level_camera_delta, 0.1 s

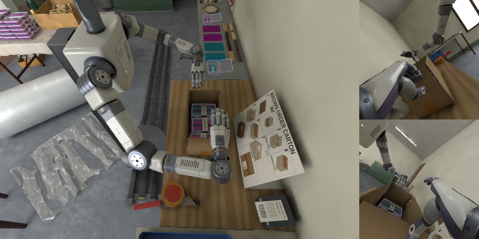R 119 673 413, 4 64 77, 3 -77 64, 96, tips 15 -36 106, 21 130 107, 4 130 108, -13 131 104, -31 125 83. L 53 740 746, -4 77 -64, 3 64 77, 20, tips 15 -29 124, 21 -64 126, 4 -64 126, -13 -65 122, -27 -67 110. Base. Camera 1719, -4 82 56, 100 5 0

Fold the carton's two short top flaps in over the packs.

R502509531496500500500t500500500i500499500m500500500r500500500l500500500 L498506470506500500499t500501500i500500500m500501499r500500500l500500500 B500500500
